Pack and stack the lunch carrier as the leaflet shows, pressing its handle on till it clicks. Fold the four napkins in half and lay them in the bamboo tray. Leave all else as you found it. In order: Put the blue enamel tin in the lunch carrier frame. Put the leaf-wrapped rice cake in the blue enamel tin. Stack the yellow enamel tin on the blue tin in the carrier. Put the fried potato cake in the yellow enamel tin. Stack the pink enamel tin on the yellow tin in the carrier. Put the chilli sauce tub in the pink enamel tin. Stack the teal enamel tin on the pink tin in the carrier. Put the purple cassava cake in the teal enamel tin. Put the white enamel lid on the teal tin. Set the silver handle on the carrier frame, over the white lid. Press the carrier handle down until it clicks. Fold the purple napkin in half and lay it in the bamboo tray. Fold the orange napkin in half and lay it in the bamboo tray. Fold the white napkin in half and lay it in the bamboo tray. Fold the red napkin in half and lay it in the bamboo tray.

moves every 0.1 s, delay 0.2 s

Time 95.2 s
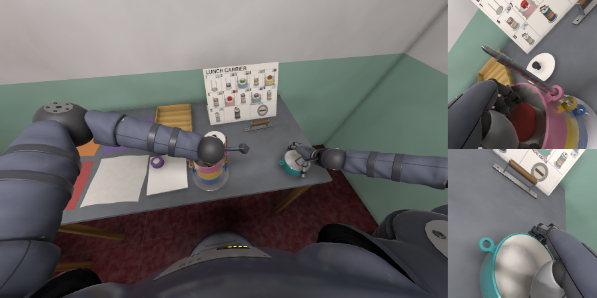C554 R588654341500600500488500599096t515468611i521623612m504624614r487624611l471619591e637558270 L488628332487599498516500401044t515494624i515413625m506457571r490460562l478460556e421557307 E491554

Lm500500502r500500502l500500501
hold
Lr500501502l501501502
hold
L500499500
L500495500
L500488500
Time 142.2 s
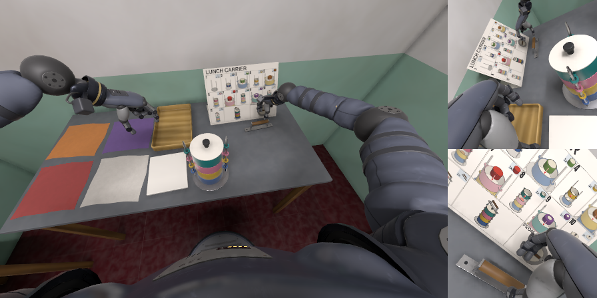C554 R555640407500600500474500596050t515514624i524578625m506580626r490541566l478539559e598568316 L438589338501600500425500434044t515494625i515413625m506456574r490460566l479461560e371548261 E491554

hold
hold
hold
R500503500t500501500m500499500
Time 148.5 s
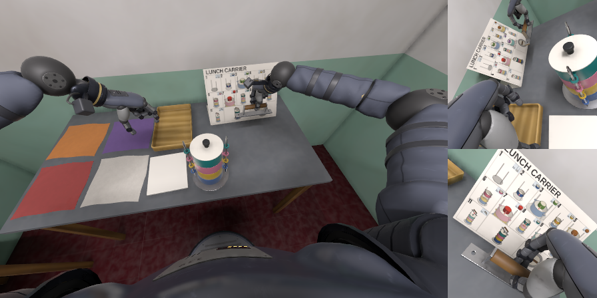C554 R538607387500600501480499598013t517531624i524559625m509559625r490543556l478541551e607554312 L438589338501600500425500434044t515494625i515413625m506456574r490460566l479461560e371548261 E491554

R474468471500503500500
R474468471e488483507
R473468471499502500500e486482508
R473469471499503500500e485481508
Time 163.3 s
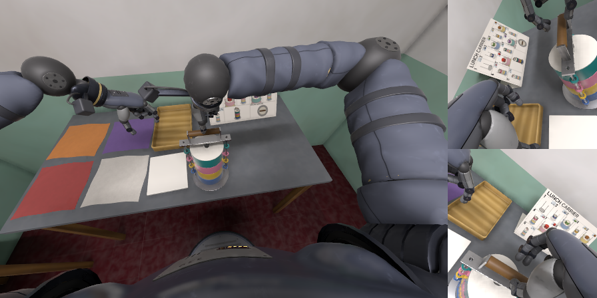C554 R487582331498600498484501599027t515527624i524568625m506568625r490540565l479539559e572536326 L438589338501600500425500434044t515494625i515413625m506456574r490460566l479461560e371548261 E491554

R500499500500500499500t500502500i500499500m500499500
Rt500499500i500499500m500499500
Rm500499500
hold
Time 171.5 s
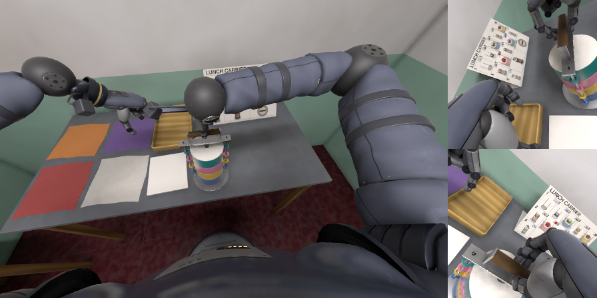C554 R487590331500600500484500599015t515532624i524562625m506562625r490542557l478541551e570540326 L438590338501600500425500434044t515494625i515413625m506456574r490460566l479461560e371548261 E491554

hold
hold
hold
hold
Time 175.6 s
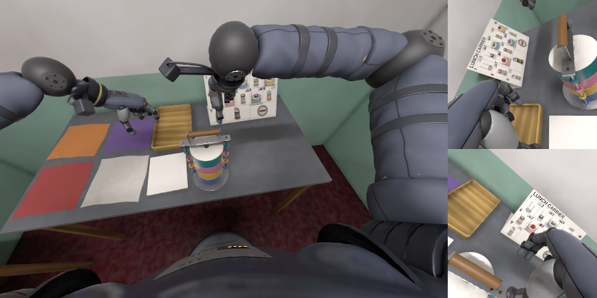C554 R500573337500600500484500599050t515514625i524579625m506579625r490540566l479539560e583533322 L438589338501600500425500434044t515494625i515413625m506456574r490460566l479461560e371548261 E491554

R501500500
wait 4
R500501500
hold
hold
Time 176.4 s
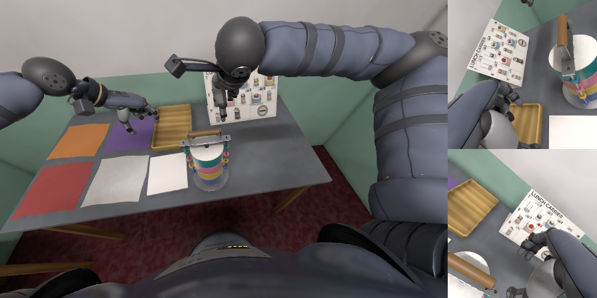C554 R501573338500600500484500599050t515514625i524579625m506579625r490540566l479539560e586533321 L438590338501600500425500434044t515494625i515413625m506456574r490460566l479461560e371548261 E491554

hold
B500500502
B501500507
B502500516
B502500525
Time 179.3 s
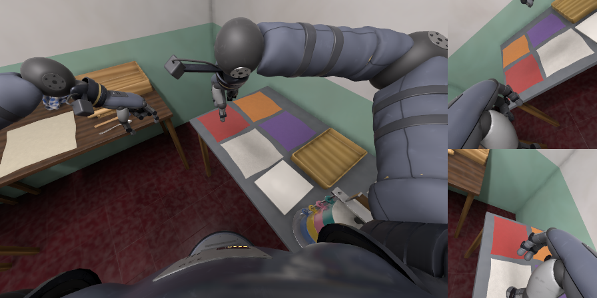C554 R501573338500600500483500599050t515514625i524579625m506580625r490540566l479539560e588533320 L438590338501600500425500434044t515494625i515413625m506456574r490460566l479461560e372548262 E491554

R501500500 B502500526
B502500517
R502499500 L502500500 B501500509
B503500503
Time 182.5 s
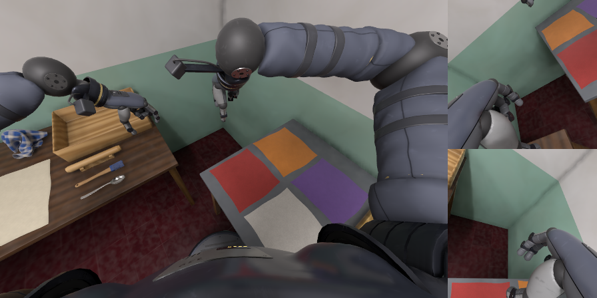C554 R502573338500600500484500599050t515514625i524579625m506580625r490540566l479539560e584533322 L438590339501600500425500434044t515494625i515413625m506456574r490460566l479461560e371548258 E491554

B514499432
B515499428
L501500500 B516499424
B516499421
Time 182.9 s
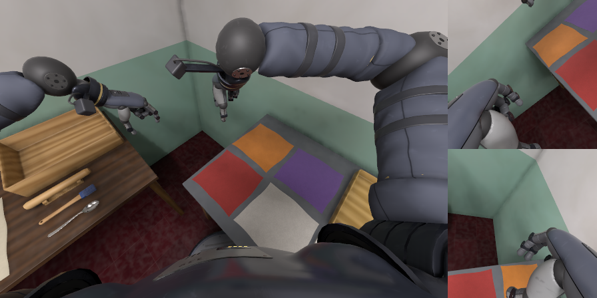C554 R502573338500600500484500599050t515514625i524579625m506580625r490540566l479539560e584533323 L438590339501600500425500434044t515494625i515413625m506456574r490460566l479461560e370548256 E491554

B517499418
B517499417
R501500500 L501500500 B517499416
B517498416
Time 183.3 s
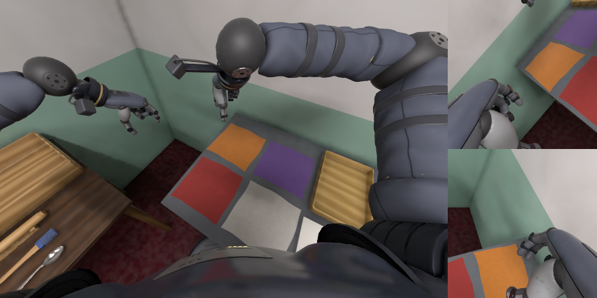C554 R502573338500600500484500599050t515514625i524579625m506580625r490540566l479539560e583533323 L438589339501600500425500434044t515494625i515413625m506456574r490460566l479461560e370548256 E491554

B517498417
B517499420
B516499423
B515499425
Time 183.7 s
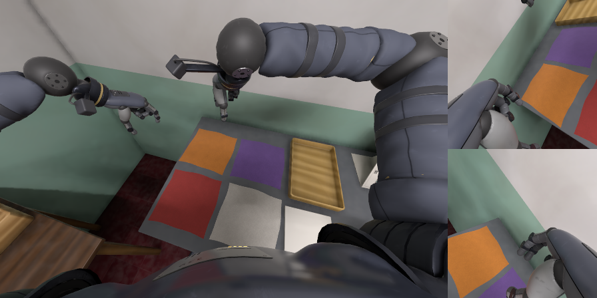C554 R502573338500600500484500599050t515514625i524579625m506580625r490540566l479539560e583533323 L438590339501600500425500434044t515494625i515413625m506456574r490460566l479461560e370548256 E491554

B514499429
B514499435
B513499441
B511499447
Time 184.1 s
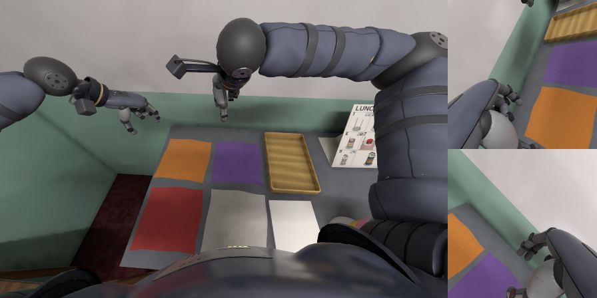C554 R502573338500600500484500599050t515514625i524579625m506580625r490540566l479539560e584533322 L438590339501600500425500434044t515494625i515413625m506456574r490460566l479461560e370548257 E491554

L499500499 B509499453
R499499499 B508499460
B507499467
L499499499 B505499475
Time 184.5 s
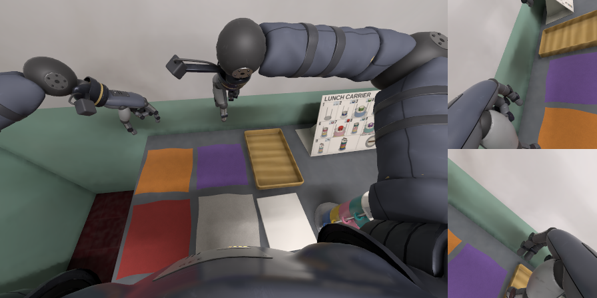C555 R502573338500600500484500599050t515514625i524579625m506580625r490540566l479539560e585533322 L438590338500600500425500434044t515494625i515413625m506456574r490460566l479461560e371548258 E491554

B504499483
R498500499 L498500499 B502499492
L499500499
hold
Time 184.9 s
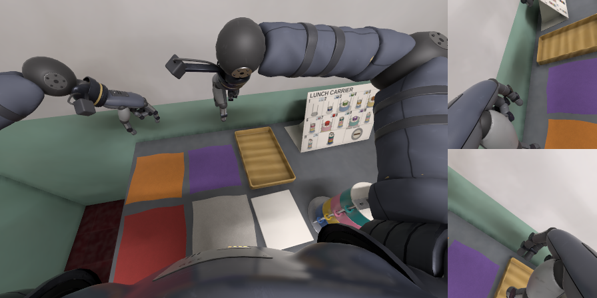C554 R501573338500600500484500599050t515514625i524579625m506580625r490540566l479539560e585533321 L438589338500600500425500434044t515494625i515413625m506456574r490460566l479461560e371548260 E491554

hold
hold
R501500500
L500500500
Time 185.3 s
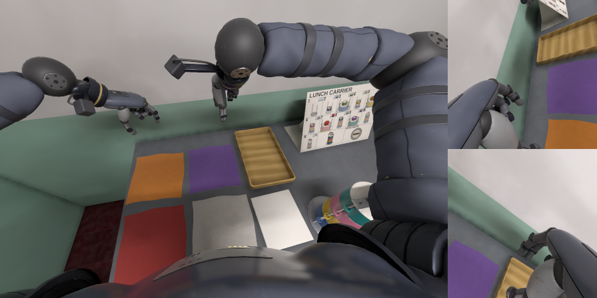C554 R501573338500600500484500599050t515514625i524579625m506580625r490540566l479539560e586533322 L438590338501600500425500434044t515494625i515413625m506456574r490460566l479461560e371548261 E491554

hold
hold
Lt500501500i500499500m500500501 B500500500
Lt500504501i501494501m499499512r500501505l500500501
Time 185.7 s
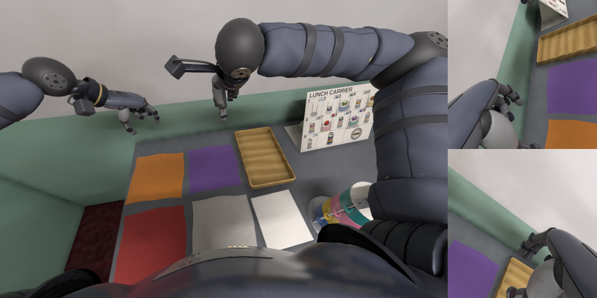C554 R501573338500600500484500599050t515514625i524579625m506580625r490540566l479539560e586533322 L438590338501600500425500434044t515494625i515413625m506456574r490460566l479461560e371548261 E491554

Lt500511500i503488500m498491532r499499525l501502514
Lt500515499i505486499m498463546r498473550l499490538
Lt500513497i505489498m498441536r498442549l493458546
Lt500508498i503493498m500448517r499442528l492438528
Li501497499m500475502r499459505l495450505
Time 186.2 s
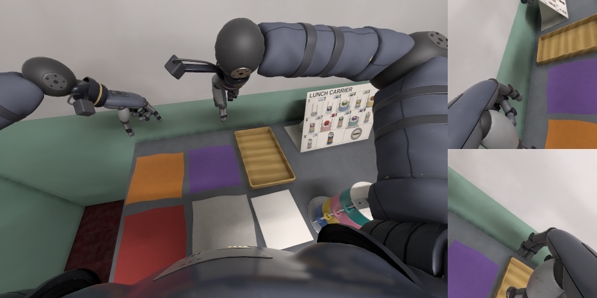C554 R501573338500600500484500599050t515514625i524579625m506580625r490540566l479539560e586533321 L438590338501600500425500434066t515504625i518401626m504446608r489458595l480463578e371548261 E491554

Lm500491500r500482498l499473493
Lm500497500l500489495
hold
Rt500496500i500505501m500502500r500499502
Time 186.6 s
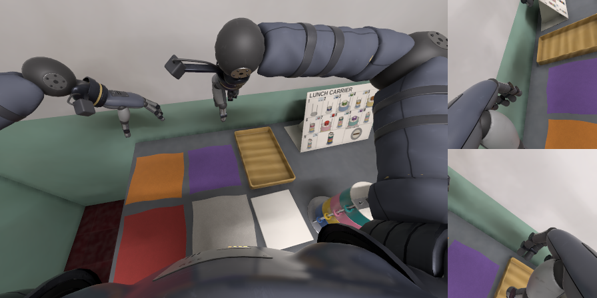C554 R501573338500600500484500599050t515514625i524579625m506580625r490540566l479539560e586533321 L438590338501600500425500434096t515512623i521394624m504396625r488396623l472401605e371548261 E491554

Rt500488501i499514502m499509501r500498516l501498506
Rt500480500i498518501m499518501r498512541l500502528
Rt501478498i497516499m498522500r495545552l496527546
Ri498512497m498517499r497559537l491561536
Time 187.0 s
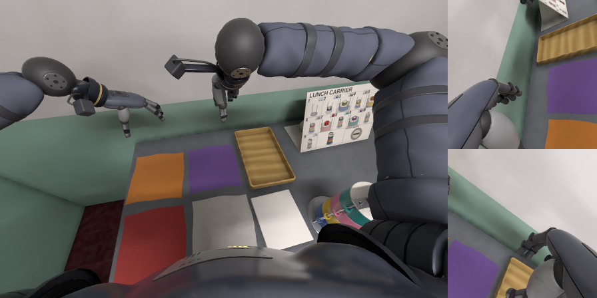C554 R501573338500600500484500599059t514510625i524586627m506583625r490539571l479538561e586533321 L438590338501600500425500434096t515512623i521394624m504394625r488393622l472397603e371548261 E491554

Rr500552513l493558514
Rr502525500l497535497
Rr501512498l501512496
Rm500501500l500505498
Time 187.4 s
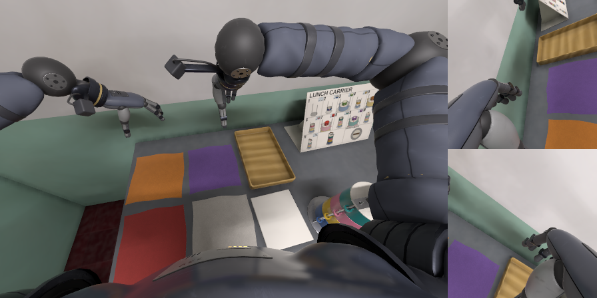C554 R501573338500600500484500599096t515489623i521602625m504605625r487595623l472590608e586533321 L438590338501600500425500434096t515512623i521394624m504394625r488393622l472397603e371548261 E491554

Rl500504498
hold
hold
hold
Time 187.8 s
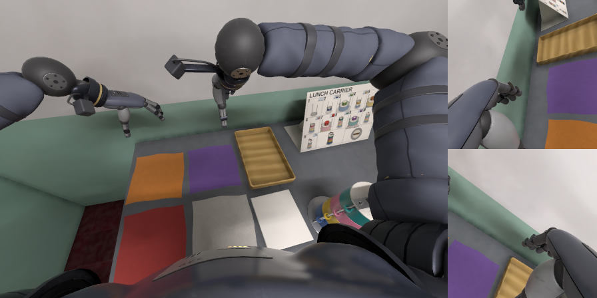C554 R501573338500600500484500599096t515488623i521602625m504606625r488606621l472603603e586533321 L438590338501600500425500434096t515512623i521394624m504394625r488393622l472397603e371548261 E491554

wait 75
R500502500500499500500t500501500i500502499m500499500r500499500l500499500 L502501500t500498501i500502501m500502500r500502500l500501500
R499504501500497500500 L504502499500501500500t500499501i500501501m500501500r500501500l500499500
R498507503500494500500 L507505498500502500500
R498510504501492500500t499502501i500502499m500497500r500498500l499501500 L510507497501503500500t500498501i500502501m500501500r500501500l500499500
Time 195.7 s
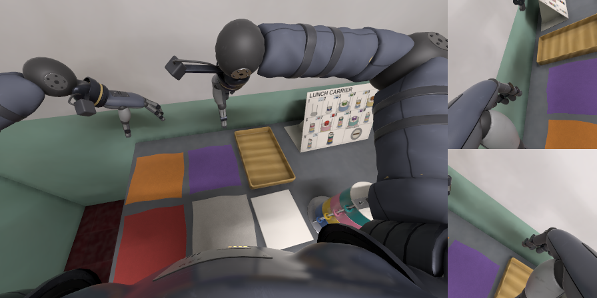C554 R501573338500600500483500599096t516489623i521601626m504606625r488606621l472602603e586533322 L438590338501600500425500434096t515512623i521395624m504395625r488395622l472398604e371549261 E491554

R497514505501489499500l499502499 L513509496501504501500
R496517506501486499500t500503501i500501499m500496500r500497500l499500500 L516511496501505501500t500497501i500503501m500504500r500503500l500502501
R495519507501484500500t500507502i500503499m501500500l500499500 L520514495501506500500t500493502i500501500m500501500r500503500l500501501
R495521508501483500500t500504500i501503499m500497500r500496500l501500500 L523517494501507500500t500496500i500502500m500503500l500502501
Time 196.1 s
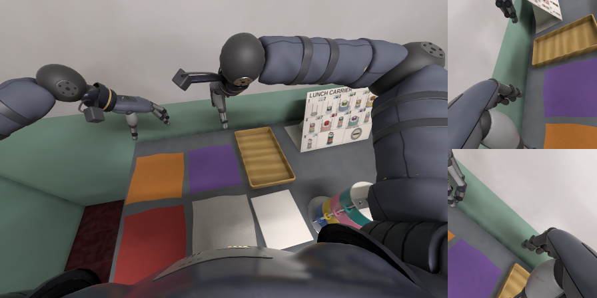C554 R500578340501600501469499595095t515490624i520599626m504603625r488604621l472602604e588537322 L443593337500600501422500438096t515510624i521397625m504396625r488396622l473399604e372550262 E491554

R495522508501483499500t500502500i501502499m500497500 L526518493502507501500t500497500i500502500m500504500r500504500
R495522508501483500500t500502499m500495500r500496500 L527519492502508501500t500498499m500505500l500502501
R494521508501482500500t500501500l500498501 L528520492502508501500t500498500m500505500r500504500
R494521508501482500500t500503500m500496500r500496500l500497502e505511498 L528520492502508501500t500496500i501500498m500505500r500504500l500501501e510506516
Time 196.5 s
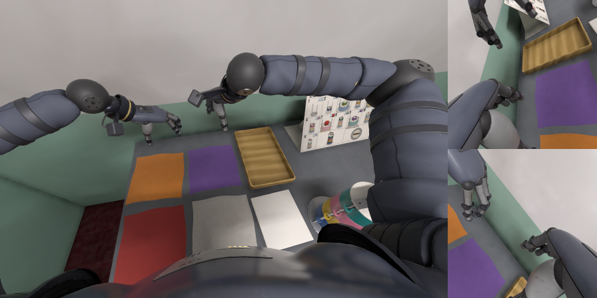C554 R497589344502600503443498582087t515496625i521596627m504599625r488599621l473602604e592546321 L455602334499600503415501448086t515504625i520405627m504401625r488401622l473401605e375553268 E491554

R495522508501483500500i500504498 L528520492502508500500t500499500i501498499m499500500l500502501e512505517
R495522508501483500500i500508498m500499500l500496502 L528519493502508500500t500494501i500495499m500501500l500503501
R495522508501483499500t500507501i500504499m500499500r500499500l500497502 L528520493501508501500t500498500i500498499m500503500r500502500l500503501
R495521508501483499500t500504500i500500498m500495500r500496500l500496502 L528521492501509501500t500497500i500507499m500505500r500504500l500505502
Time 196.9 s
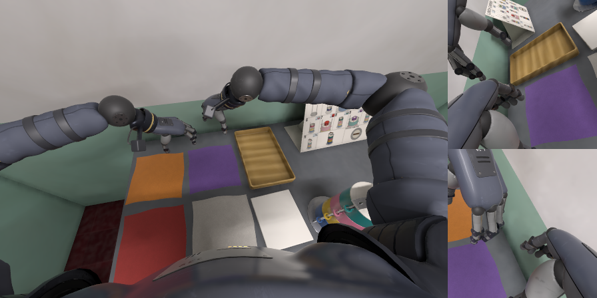C554 R495598347501600504426498567082t515498625i521595627m504595625r488595621l473598606e593549320 L466610331498600506410501457082t515501625i521404626m504404625r488405622l473404606e378555274 E491554

R494521508501482500500i500492499 L527520492502509500500i500510499m500505500l499503501
R494522507501482500500t500501499i500491499m500495500r500495500 L527520492502508500500t500497500i500510500m500505500r500504500l499504501
R495521507502483500500t500501500i500502500m500499500l500497501 L527520492502508501500i500505500m500505500r500504500
R495521508502483500500t500508500i500500501m500497500r500496500l500496501 L526521493502508501500t500497500i500505500m500505500r500504500l500501499
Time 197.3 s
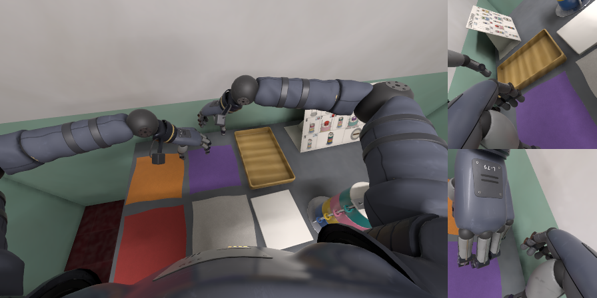C554 R492607351501600506411498545074t515503625i521593625m504591625r488592621l473594608e592554320 L478619328498600508405501469072t515497625i521410625m504409625r488408622l473412609e384560281 E491554

R495522508501482499500t500501500i500499500m500499500 L523522494501506500500t500497500i500504500m500505500r499504500l500498499
R494522508501482499500t500504500i500494500m500499500r499496500l500497501 L518523495501505500500m500504500r499504500e515511511
R494521508501482500500i500500499m500497500 L512523496501504500500t500497500i500502500r500505500l499497498
R495522508501483500500t500504500i500497500m500495500r500496500l500496500 L509521497501503500500t500497500m500502500l499492498
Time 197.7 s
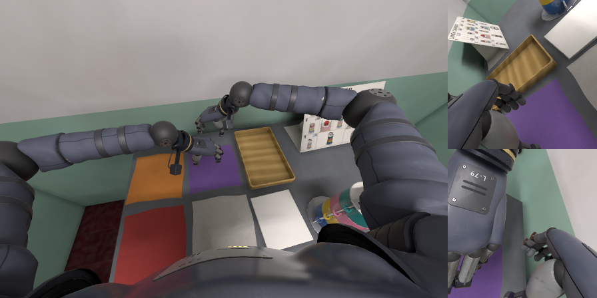C554 R490617354500600508402499520068t515507625i521591626m504589625r488587621l473589609e589560321 L488628325498599510402500479063t515494625i521416625m504416625r487413622l474417611e391566288 E491554

R495526507501483499500i500496500m500495500l500497500e483516503 L506522498t500497500i500501500
R495529507502485499500t500503500i500495500m500496500l500498500e483516502 L505523499501501500500t500497500
R496531505502489499500i500496500e486518500 L502523499i500502500m500501500
R498533503501492500500i500496500e488519499 L501523499500501500500t500496500i500503500m500502500
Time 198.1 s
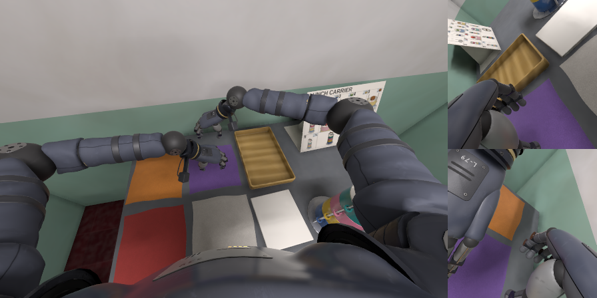C554 R487627357499600509400499494060t515510625i521587626m504584625r488583621l473585609e583566323 L492638324498599511401500483058t515491625i521418625m504418625r488417622l473411609e396571290 E491554

R499533502t500503500i500499500m500499500 L501523500t500499500i500501500m500501500l500506500
R500532501500498500500t500508500i500497500m500497500 L501523500i500499500m500499500l499504500
R500532500t500501500i500499500m500499500 L500522500i500498500l499502500
R500532500t500497500i500498500m500501500 L499520500l500501500
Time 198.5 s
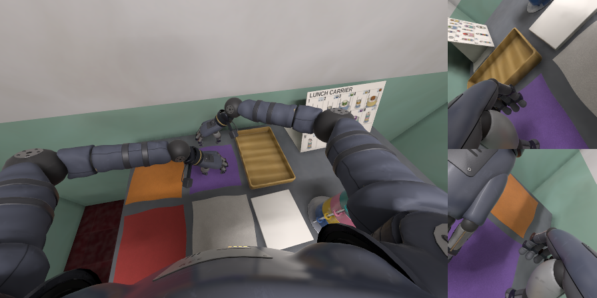C554 R487643359498600510401500484053t515514625i521584626m504581625r488583621l473585609e577576322 L493649324498599512401500484054t515488625i521420625m504419625r488417622l473415609e399578290 E491554

R500529500 L500517499
R500525500m500501500 L500514499
R500517500 L500509500
R500510500 L500505500
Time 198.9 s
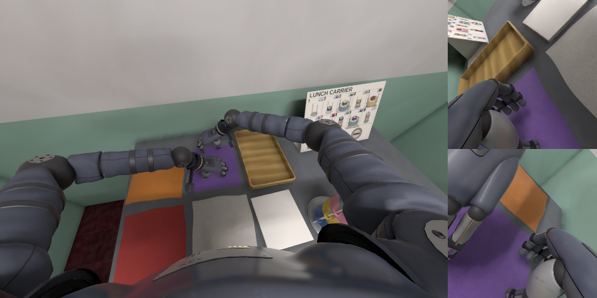C554 R487656359498600510401500483055t515512625i521582626m504582625r488583621l473585609e573584320 L493657324498599512401500484055t515489625i521418625m504418625r488417622l472416609e400582289 E491554

R500504499e499499501
L500501500
hold
R500500500
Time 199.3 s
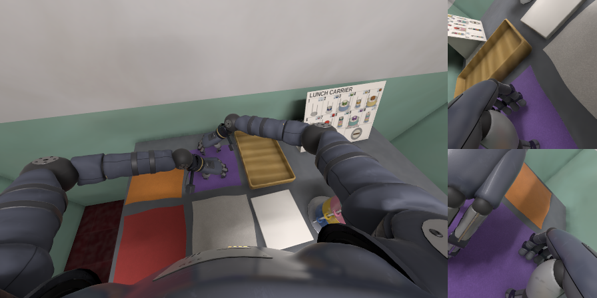C554 R487658359498600510401500483055t515512625i521582626m504582625r488583621l473585609e573585319 L493658324498599512401500484055t515489625i521418625m504418625r488417622l472416609e400582289 E491554

R500501500
R500503500 L500502499
R500504500 L500504499
R500505500 L500505500
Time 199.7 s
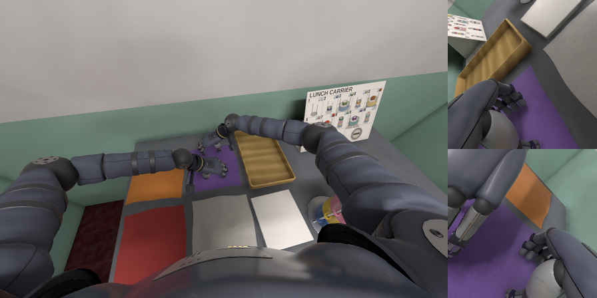C554 R487659359498600510401500483055t515512625i521582626m504582625r488583621l473585609e573584320 L493658324498599512401500484055t515489625i521418625m504418625r488417622l472416609e400583289 E491554

R500504500 L500505500
R500504500 L500505500
R500503500 L500504500
R500503500 L499504500
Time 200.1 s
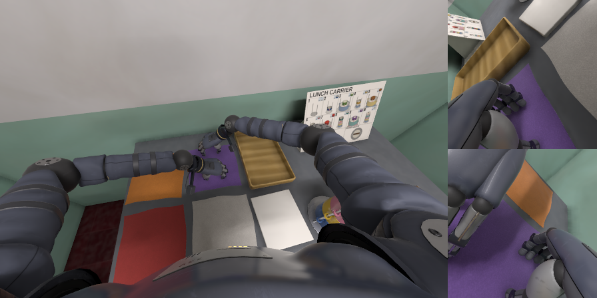C554 R487660359498600510401500484055t515512625i521582626m504582625r488583621l473585609e572585319 L493661324498599512401500484055t515489625i521418625m504418625r488417622l472416609e401584289 E491554

R500504500i500501500
hold
R501504500
Lt500499499
Ri501502500 Li501498500
Rt500503500i500499500m500498500r500497500l500497500 Lt500497500i501501500m500502500r500502500l500502500
Rt500506500i500497500r500493500l500493500 Lt500494500i500504500r500507500l500507500
R501503500t500513499i500493500m500497500 Lt500489499i500507500m500504499r500507500
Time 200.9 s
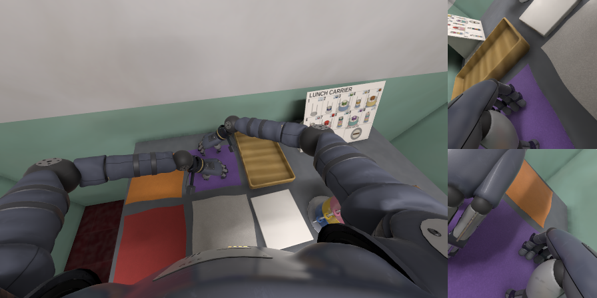C554 R486661359498599510401499484055t515511625i521581625m504582625r488583621l473585609e572586319 L493661325499599512401501484054t515488624i521419625m504418625r488417622l472416609e401584289 E491554

Rt501519497i500490499m500496499 L499503500t501483498i500510499m500505499l500505500
Rt501518497i500489499m500495499r500497500l500497500 Lt501484498i500512499m500506499r500504500l500503500
Rt501512497i500488498m500493499r500494500l500495500 Lt501489498i500512499m500506500r500504500l500504500
Rt499492502i500498501m500497501r500498500l500498500 Lt500496499i500510499m500505500r500506500l500505500
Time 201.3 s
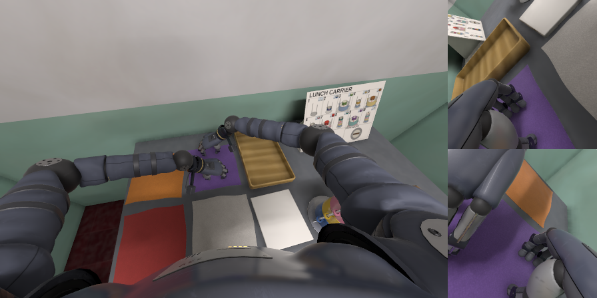C554 R486661359498599510401499484037t516526623i521577625m504578625r488576621l473578609e571586319 L493661324499599512401501484037t516475623i521422625m504423625r488425622l472423609e401584289 E491554

Lt499511502i500501501m500500501r500499500l500499500
Rt499492502i500501501m500498501r500499500l500499500 Lt499510503i500501501m500501501r500500499l500499500
Rt500502500m500499500r500495500l500495500 Lr500499500l500499500
Rt501511498i500496499m500498499 Li501501500
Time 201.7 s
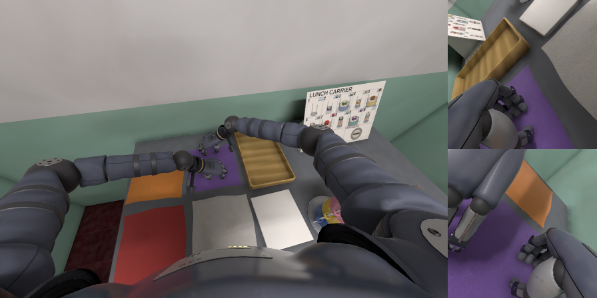C554 R486661359498599510401499484033t515524624i521571625m504574625r488573621l473575610e571586319 L493661324499599512401501484027t516470622i521428625m504428625r488429622l472427609e401584289 E491554

Rt501516497i500493499m500497499r500496500l500496500
Rt501513497i500493499m500496499 Lt500499500r500503500l500504500
Rt501510497i500492498m500496499r500498500l500498500 Lt500492498i500504499m500502499r500506500l500507500
Rt499488503i501501501m500499501r500502500l500502500 Lt501486497i500508499m500504499
